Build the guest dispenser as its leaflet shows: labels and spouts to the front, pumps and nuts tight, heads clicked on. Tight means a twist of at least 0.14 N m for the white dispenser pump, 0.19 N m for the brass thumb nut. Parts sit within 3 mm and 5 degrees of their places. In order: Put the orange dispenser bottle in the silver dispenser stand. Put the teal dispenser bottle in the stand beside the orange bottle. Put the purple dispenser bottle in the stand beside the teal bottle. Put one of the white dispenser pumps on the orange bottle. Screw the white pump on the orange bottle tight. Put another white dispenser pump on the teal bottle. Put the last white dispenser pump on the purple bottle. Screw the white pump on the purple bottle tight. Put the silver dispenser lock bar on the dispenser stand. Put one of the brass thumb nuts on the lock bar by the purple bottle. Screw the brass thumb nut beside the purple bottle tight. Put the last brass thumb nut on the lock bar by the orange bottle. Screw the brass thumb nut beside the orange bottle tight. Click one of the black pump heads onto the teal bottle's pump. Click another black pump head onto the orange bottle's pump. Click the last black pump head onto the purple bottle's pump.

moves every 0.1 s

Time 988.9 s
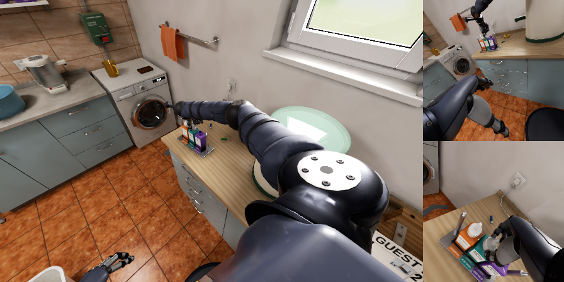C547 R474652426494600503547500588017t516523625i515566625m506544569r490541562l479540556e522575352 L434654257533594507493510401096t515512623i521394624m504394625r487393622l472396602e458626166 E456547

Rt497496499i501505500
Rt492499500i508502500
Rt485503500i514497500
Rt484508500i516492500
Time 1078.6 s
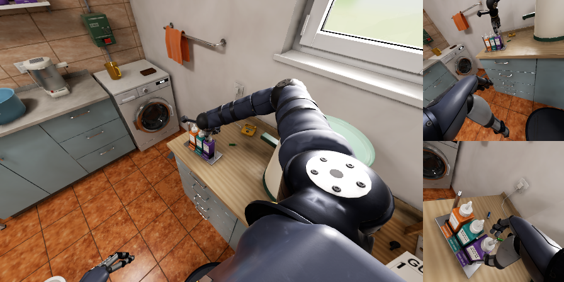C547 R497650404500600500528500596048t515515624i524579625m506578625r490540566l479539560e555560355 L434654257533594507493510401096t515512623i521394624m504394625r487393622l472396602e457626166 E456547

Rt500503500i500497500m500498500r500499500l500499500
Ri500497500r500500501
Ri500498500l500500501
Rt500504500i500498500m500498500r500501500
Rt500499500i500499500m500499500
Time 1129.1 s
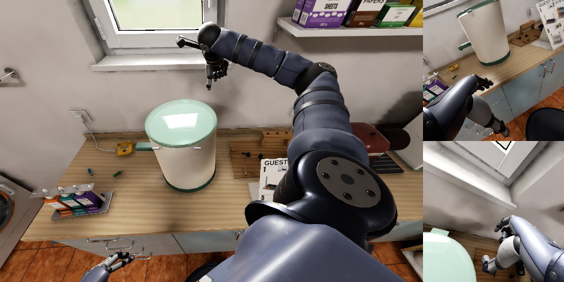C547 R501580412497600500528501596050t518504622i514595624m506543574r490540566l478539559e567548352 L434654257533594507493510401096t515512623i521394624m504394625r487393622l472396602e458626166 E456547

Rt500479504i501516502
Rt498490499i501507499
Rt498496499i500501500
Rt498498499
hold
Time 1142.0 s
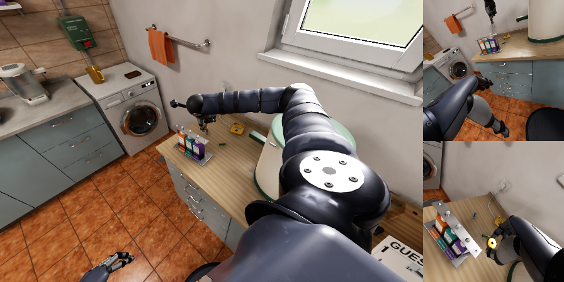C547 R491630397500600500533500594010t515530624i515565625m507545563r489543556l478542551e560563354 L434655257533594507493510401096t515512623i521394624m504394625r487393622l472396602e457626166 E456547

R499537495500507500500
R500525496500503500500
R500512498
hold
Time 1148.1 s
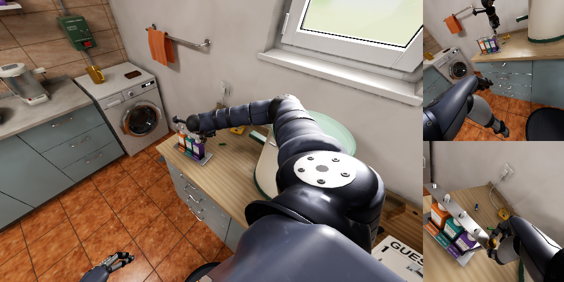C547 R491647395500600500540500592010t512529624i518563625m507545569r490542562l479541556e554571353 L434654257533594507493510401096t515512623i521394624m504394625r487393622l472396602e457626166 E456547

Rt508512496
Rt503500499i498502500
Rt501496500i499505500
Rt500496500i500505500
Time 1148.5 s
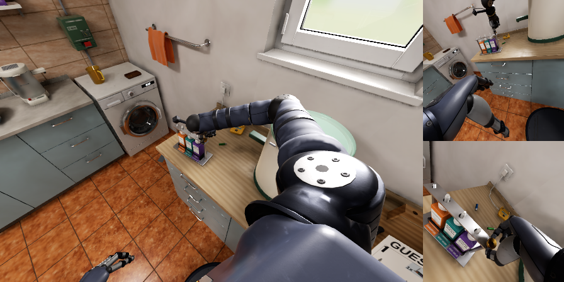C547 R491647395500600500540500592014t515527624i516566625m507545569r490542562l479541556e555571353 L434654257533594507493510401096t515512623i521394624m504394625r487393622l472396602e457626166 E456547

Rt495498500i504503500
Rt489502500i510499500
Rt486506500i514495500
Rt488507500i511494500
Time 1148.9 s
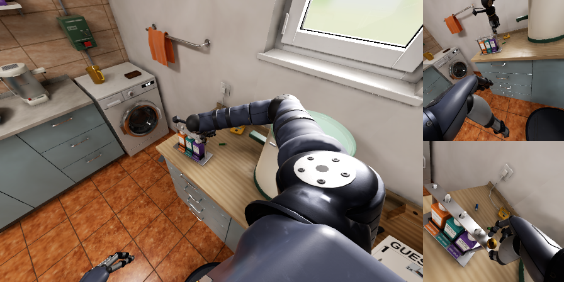C547 R491647395500600500540500592013t505527624i526566625m507545569r490542562l479541556e554571353 L434654257533594507493510401096t515512623i521394624m504394625r487393622l472396602e457626166 E456547

Rt496508499i504492499
Rt504510499i497490498
Rt509512499i494489497
Rt510508500
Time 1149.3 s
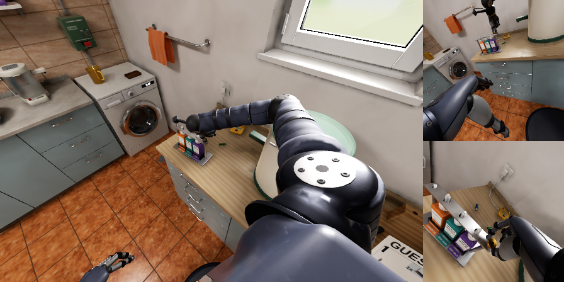C547 R491647395500600500540500592001t501535624i528557624m507545569r490542562l479541556e554571353 L434654257533594507493510401096t515512623i521394624m504394625r487393622l472396602e457626166 E456547

Rt510507499i496494498
Rt510506499i495494498
Rt510507498i494494497
Rt511508498i494493497
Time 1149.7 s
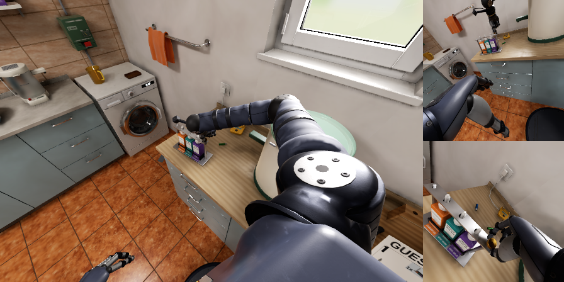C547 R491647395500600500540500592006t505532624i524560625m507545569r490542562l479541556e554571353 L434654257533594507493510401096t515512623i521394624m504394625r487393622l472396602e457626166 E456547

Rt511509497i494493497
Rt511510497i495492497
Rt511511497i496491497
Rt509512496i497491497
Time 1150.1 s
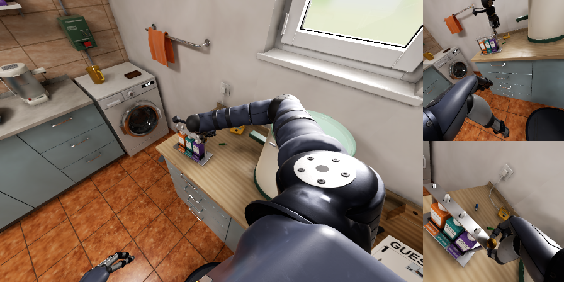C547 R491647395500600500540500592010t512529625i518563625m507545569r490542562l479541556e554571353 L434654257533594507493510401096t515512623i521394624m504394625r487393622l472396602e457626166 E456547

Rt504500499i497502500
Rt502497499i498504500
Rt501496500i500505500
Rt498497500i503504500
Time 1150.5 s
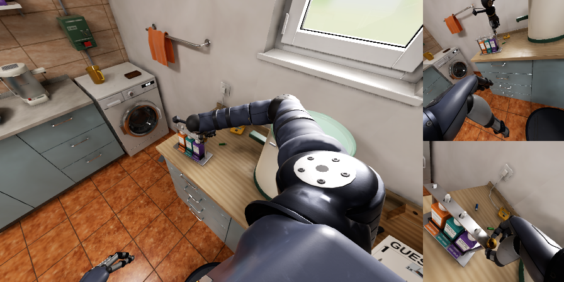C547 R491647395500600500540500592016t515526624i516567625m507545569r490542562l479541556e555571353 L434654257533594507493510401096t515512623i521394624m504394625r487393622l472396602e457626166 E456547

Rt491500500i508501500
Rt486504500i512496500
Rt486507500i512493500
Rt493508500i507493500
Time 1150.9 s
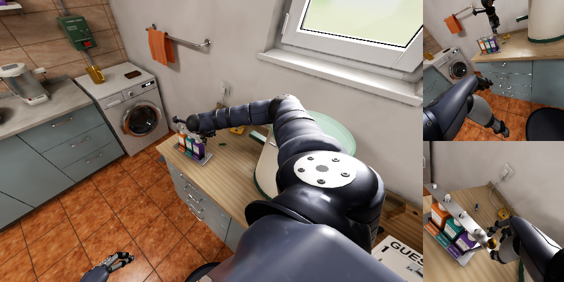C547 R491647395500600500540500592010t500530624i530563625m507545569r490542562l479541556e554571353 L434654257533594507493510401096t515512623i521394624m504394625r487393622l472396602e457626166 E456547

Rt501510499i500491498
Rt508511499i495489497
Rt509511498i494489497
Rt510507499i495493498
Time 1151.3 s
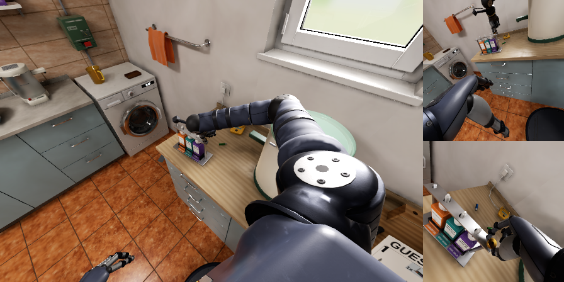C547 R491647395500600500540500592001t501535624i528558624m507545569r490542562l479541556e554571353 L434654257533594507493510401096t515512623i521394624m504394625r487393622l472396602e457626166 E456547

Rt510506499
Rt511507499i495494497
Rt511508498i494494497
Rt512508497i494494496
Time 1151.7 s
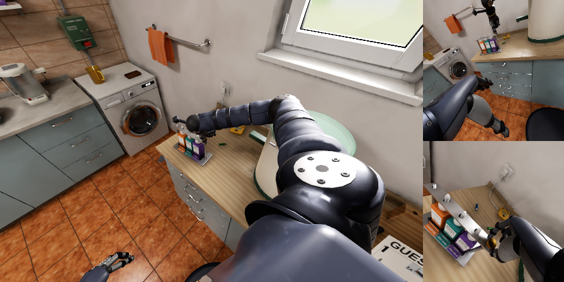C547 R491647395500600500540500592006t505532624i525560625m507545569r490542562l479541556e554571353 L434654257533594507493510401096t515512623i521394624m504394625r487393622l472396602e457626166 E456547

Rt511509497i494492497
Rt510511497i495491497
Rt509512497i496491497
hold
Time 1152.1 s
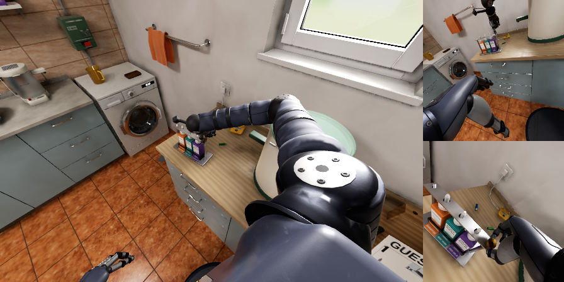C547 R491647395500600500540500592010t514529625i516563625m507545569r490542562l479541556e554571353 L434654257533594507493510401096t515512623i521394624m504394625r487393622l472396602e457626166 E456547

Rt502499499i498503500
Rt501496499i500505500
Rt499496499i501505500
Rt494498500i506502500
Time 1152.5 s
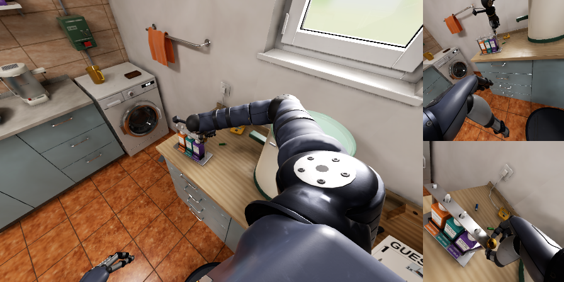C547 R491647395500600500540500592016t515526624i516568625m507545569r490542562l479541556e555571353 L434654257533594507493510401096t515512623i521394624m504394625r487393622l472396602e457626166 E456547

Rt488502500i511498500
Rt486506500i514494500
Rt490508500i510493500
Rt498509500i503492499
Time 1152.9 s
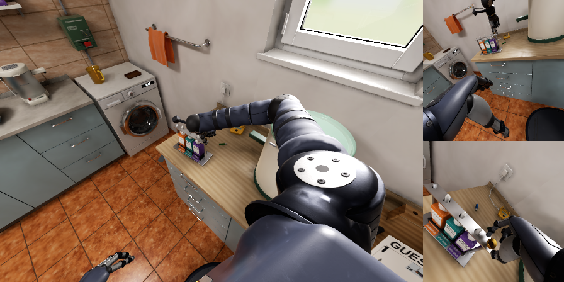C547 R491647395500600500540500592009t500530624i530563625m507545569r490542562l479541556e554571353 L434654257533594507493510401096t515512623i521394624m504394625r487393622l472396602e457626166 E456547

Rt505511499i496490498
Rt509511499i493489497
Rt510507499i495493498
Ri495494498
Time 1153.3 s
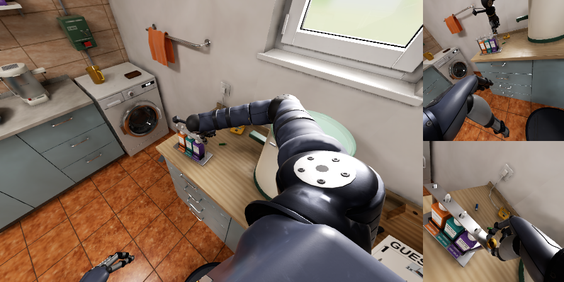C547 R491647395500600500540500592002t502535624i528558624m507545569r490542562l479541556e554571353 L434654257533594507493510401096t515512623i521394624m504394625r487393622l472396602e457626166 E456547

Rt510507499
Rt511507498i495494497
Rt511508498i494493497
Rt511509497i494493497
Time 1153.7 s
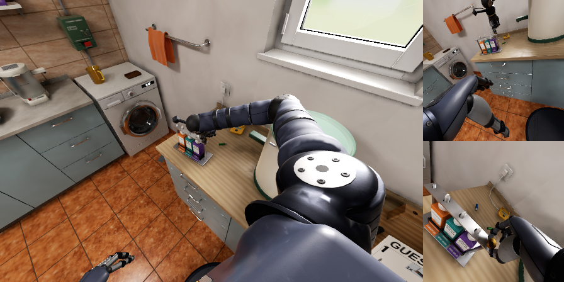C547 R491647395500600500540500592007t507531624i523561625m507545569r490542562l479541556e554571353 L434654257533594507493510401096t515512623i521394624m504394625r487393622l472396602e457626166 E456547

Rt511510497i495492497
Rt510511496i496491496
hold
Rt503500500i497502500
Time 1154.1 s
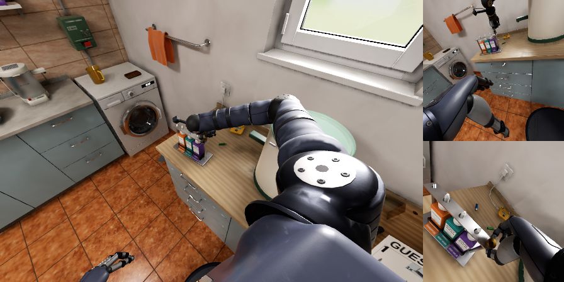C547 R491647395500600500540500592010t515529624i516563624m507545569r490542562l479541556e554571353 L434654257533594507493510401096t515512623i521394624m504394625r487393622l472396602e457626166 E456547

Rt502497500i499505500
Rt501496499i500505500
Rt497498499i504503500
Rt490500500i509500500
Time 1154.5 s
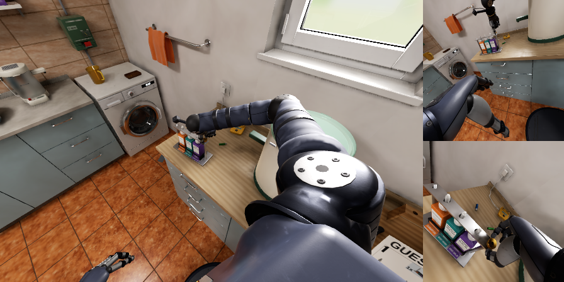C547 R491647395500600500540500592016t513525623i518568625m507545569r490542562l479541556e555571353 L434654257533594507493510401096t515512623i521394624m504394625r487393622l472396602e457626166 E456547

Rt486505500i513496500
Rt487507500i512493500
Rt494508500i505492500
Rt502510500i498491499
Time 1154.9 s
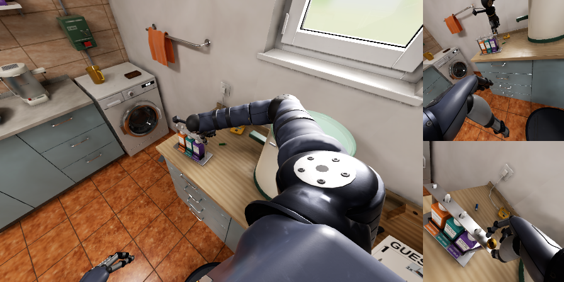C547 R491647395500600500540500592005t500533624i530560625m507545569r490542562l479541556e554571353 L434654257533594507493510401096t515512623i521394624m504394625r487393622l472396602e457626166 E456547

Rt508511499i494489497
Rt511508499i495492497
hold
Ri495494498
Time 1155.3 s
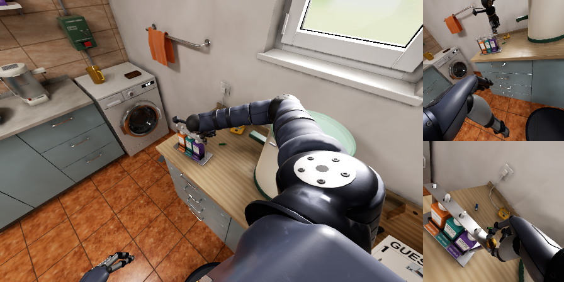C547 R491647395500600500540500592003t503534624i528558624m507545569r490542562l479541556e554571353 L434654257533594507493510401096t515512623i521394624m504394625r487393622l472396602e457626166 E456547

Rt510507498i495494497
Rt511508498i494493497
Rt511508497i494493496
Rt511510497i494492497
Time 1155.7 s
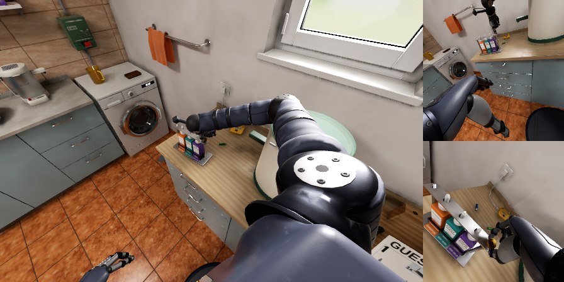C547 R491647395500600500540500592008t508530624i521562624m507545569r490542562l479541556e554571353 L434654257533594507493510401096t515512623i521394624m504394625r487393622l472396602e457626166 E456547

Rt510511497i495491497
Rt509512496i497491497
Rt504500499i497501500
Rt502498499i498503500
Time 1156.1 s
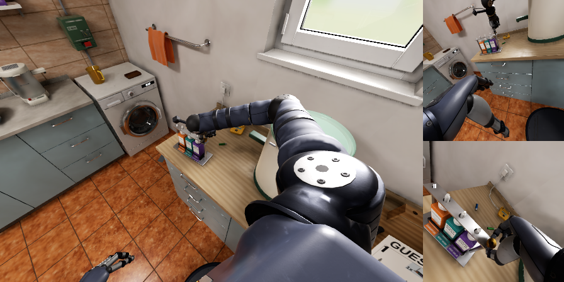C547 R491647395500600500540500592011t514529624i516564625m507545569r490542562l479541556e554571353 L434654257533594507493510401096t515512623i521394624m504394625r487393622l472396602e457626166 E456547

Rt501496500i499505500
Rt499497500i502504500
Rt493499500i507502500
Rt487503500i512497500
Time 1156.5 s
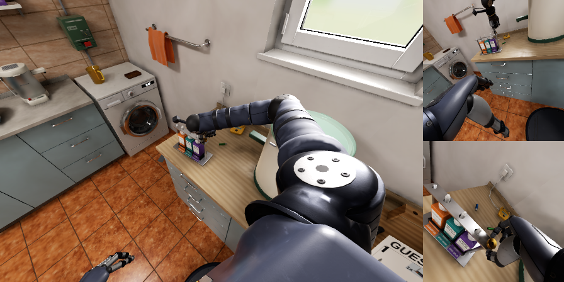C547 R491647395500600500540500592016t510525624i520568625m507545569r490542562l479541556e555571353 L434654257533594507493510401096t515512623i521394624m504394625r487393622l472396602e457626166 E456547

Rt486507500i513494500
Rt491508500i508493500
Rt499509500i501492499
Rt507511499i496489498
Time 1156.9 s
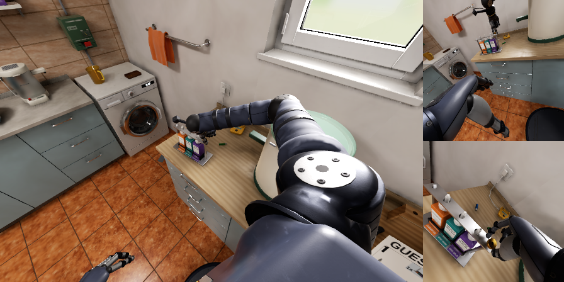C547 R491647395500600500540500592003t500534624i529559624m507545569r490542562l479541556e554571353 L434654257533594507493510401096t515512623i521394624m504394625r487393622l472396602e457626166 E456547

Rt509511499i494489497
Rt510507499i495493498
Rt510507499
Rt510507498i495493497
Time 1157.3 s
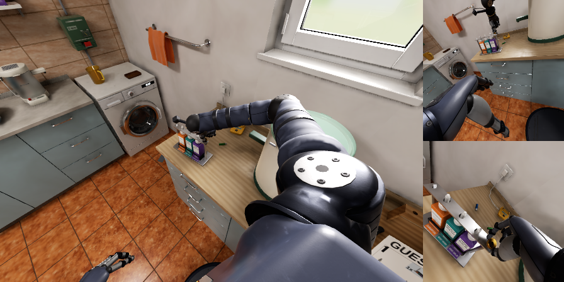C547 R491647395500600500540500592003t503534624i527559625m507545569r490542562l479541556e555571353 L434654257533594507493510401096t515512623i521394624m504394625r487393622l472396602e457626166 E456547

Rt511507498i495493497
Rt512508497i494493496
R500500500t512509497i494493496
Rt512510497i495492497
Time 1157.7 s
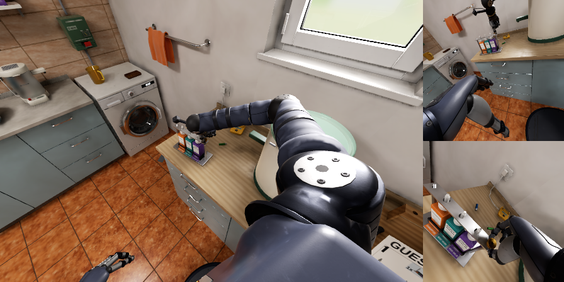C547 R491647395500600500540500592009t510530624i520562625m507545569r490542562l479541556e554571353 L434654257533594507493510401096t515512623i521394624m504394625r487393622l472396602e457626166 E456547

Ri496491497
Rt508512496
Rt503499500i498502500
Rt501496500i499505500
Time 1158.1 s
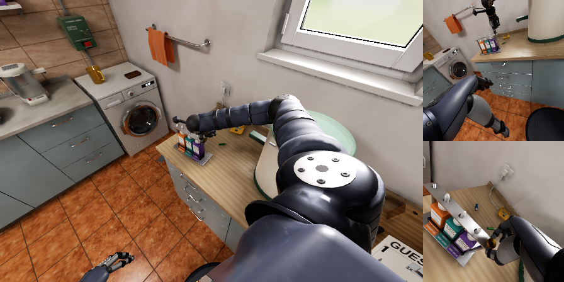C547 R491647395500600500540500592012t515528624i516564625m507545569r490542562l479541556e554571353 L434654257533594507493510401096t515512623i521394624m504394625r487393622l472396602e457626166 E456547

Ri500505500
Rt496498500i505503500
Rt489502500i510499500
Rt485505500i513495500
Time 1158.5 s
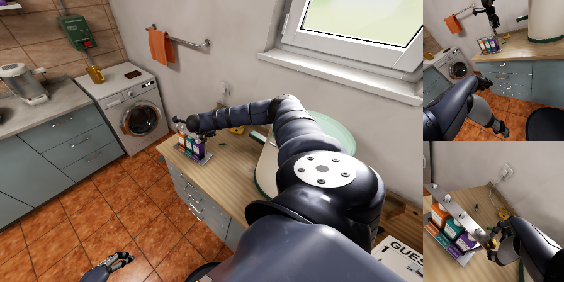C547 R491647396500600500540500592016t510526624i521568625m507545569r490542562l479541556e555571353 L434654257533594507493510401096t515512623i521394624m504394625r487393622l472396602e457626166 E456547

Rt488507500i511493500
Rt496508499i504492499
Rt504510499i497490498
Rt509512498i494489497
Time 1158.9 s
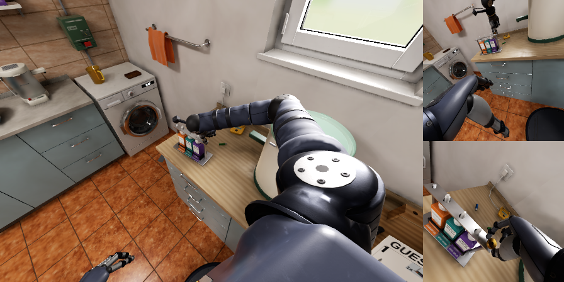C547 R491647395500600500540500592003t500534624i529558624m507545569r490542562l479541556e554571353 L434654257533594507493510401096t515512623i521394624m504394625r487393622l472396602e457626166 E456547

Rt510508499
Rt510507499i496493498
Rt510507499i495494498
Rt510507498i494494497
Rt511508498i494494497
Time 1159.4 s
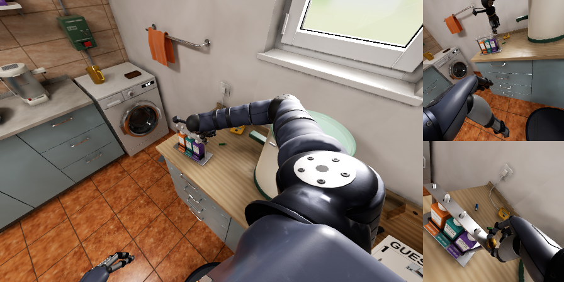C547 R491647395500600500540500592004t504533624i526559625m507545569r490542562l479541556e554571353 L434654257533594507493510401096t515512623i521394624m504394625r487393622l472396602e457626166 E456547

Rt512509497i494493496
Rt512510497i495492497
Rt511511497i495491497
Rt509512496
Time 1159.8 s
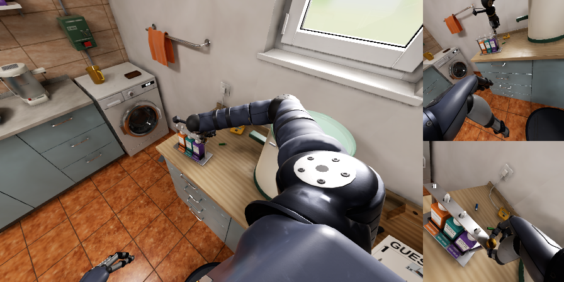C547 R491647395500600500540500592010t512529624i518563625m507545569r490542562l479541556e554571353 L434654257533594507493510401096t515512623i521394624m504394625r487393622l472396602e457626166 E456547

Rt504500499i497501500
Rt502497499i499504500
Rt501496500i499505500
Rt498498500i503504500
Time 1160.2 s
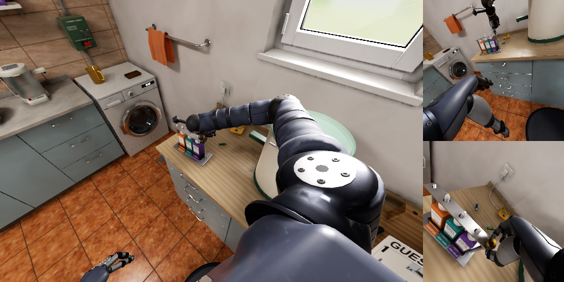C547 R491647395500600500540500592014t515527624i516566625m507545569r490542562l479541556e555571353 L434654257533594507493510401096t515512623i521394624m504394625r487393622l472396602e457626166 E456547

Rt491500500i508501500
Rt486504500i512496500
Rt486507500i512493500
Rt493508500i507493500
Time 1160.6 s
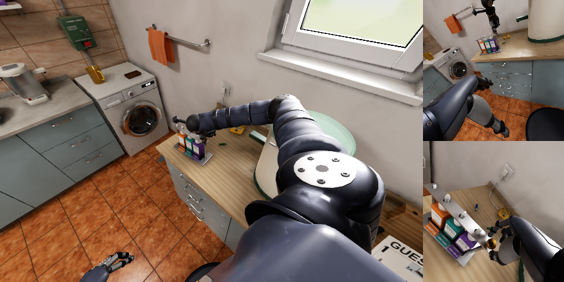C547 R491647396500600500540500592013t504527624i526566625m507545569r490542562l479541556e554571353 L434654257533594507493510401096t515512623i521394624m504394625r487393622l472396602e457626166 E456547

Rt501510500i500492499
Rt508511499i495489497
Rt509511499i494489497
Rt510507499i495493498
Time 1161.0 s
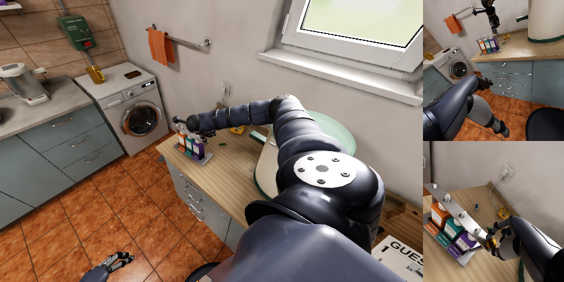C547 R491647395500600500540500592002t502535624i528558624m507545569r490542562l479541556e554571353 L434654257533594507493510401096t515512623i521394624m504394625r487393622l472396602e457626166 E456547

Rt510507499
Rt510507498i495493497
Rt511507498i495493497
Rt512508497i494493496
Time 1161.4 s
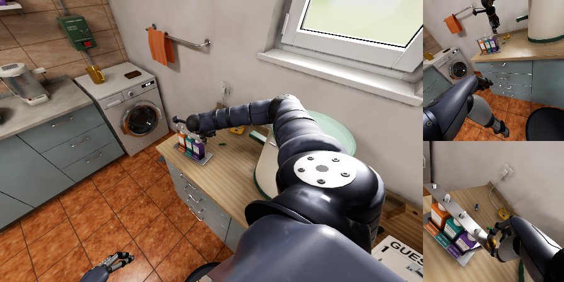C547 R491647395500600500540500592005t504532624i525560625m507545569r490542562l479541556e554571353 L434654257533594507493510401096t515512623i521394624m504394625r487393622l472396602e457626166 E456547

Rt512509497i494493496
Rt512511497i495492497
Ri496491497
Rt508512496
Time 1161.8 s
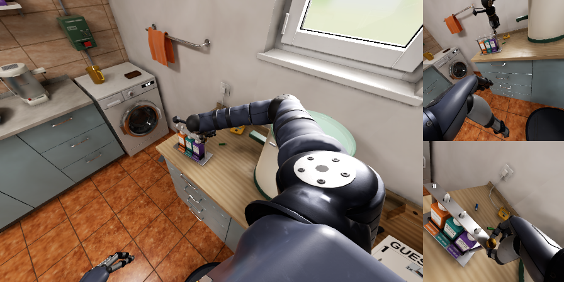C547 R491647395500600500540500592010t513529624i517563625m507545569r490542562l479541556e554571353 L434654257533594507493510401096t515512623i521394624m504394625r487393622l472396602e457626166 E456547

Rt502499499i498503500
Rt501496499i500505500
Rt499496500i501505500
Rt494499500i506503500
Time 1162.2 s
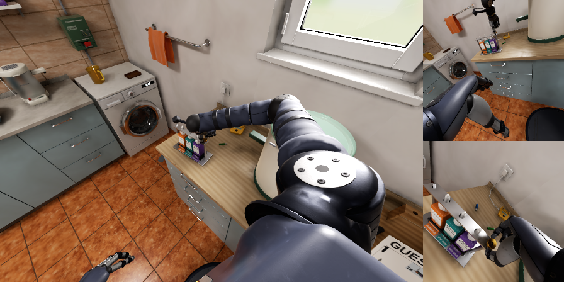C547 R491647396500600500540500592016t515526624i516567625m507545569r490542562l479541556e555571353 L434654257533594507493510401096t515512623i521394624m504394625r487393622l472396602e457626166 E456547

Rt488502500i511498500
Rt486506500i513494500
Rt490508500i509493500
Rt498509500i503492499
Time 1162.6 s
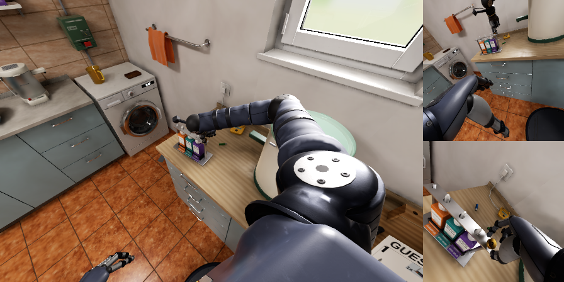C547 R491647396500600500540500592009t500530624i530563625m507545569r490542562l479541556e554571353 L434654257533594507493510401096t515512623i521394624m504394625r487393622l472396602e457626166 E456547

Rt505511499i496490498
Rt509511498i494489497
Rt510508499i495493498
Rt510507499
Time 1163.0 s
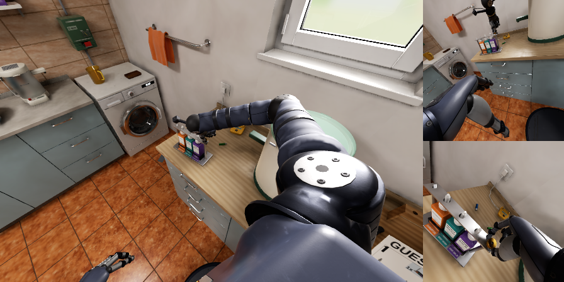C547 R491647395500600500540500592002t502534624i528558624m507545569r490542562l479541556e555571353 L434654257533594507493510401096t515512623i521394624m504394625r487393622l472396602e457626166 E456547

Rt510507499i495493497
Rt510507498i494493497
Rt511508498i494493497
Rt511509497i494493497
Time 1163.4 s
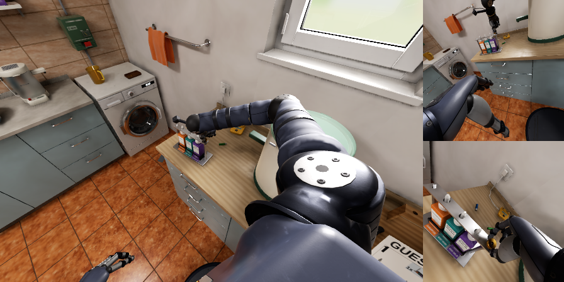C547 R491647396500600500540500592007t506531624i523561625m507545569r490542562l479541556e555571353 L434654257533594507493510401096t515512623i521394624m504394625r487393622l472396602e457626166 E456547

Rt512510497i495492497
Ri496491497
Rt509512496
Rt503500499i497502499
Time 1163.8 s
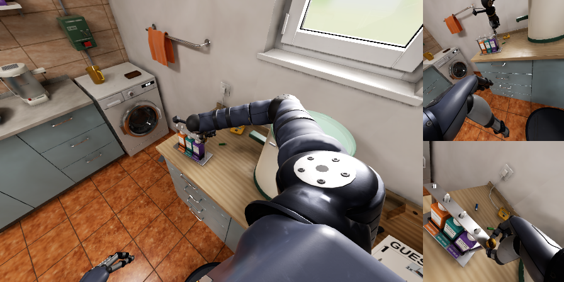C547 R491647395500600500540500592010t514529624i517563625m507545569r490542562l479541556e554571353 L434654257533594507493510401096t515512623i521394624m504394625r487393622l472396602e457626166 E456547

Rt501497500i498505500
Rt500496500i499505500
Rt497498500i504503500
Rt491501500i510500500
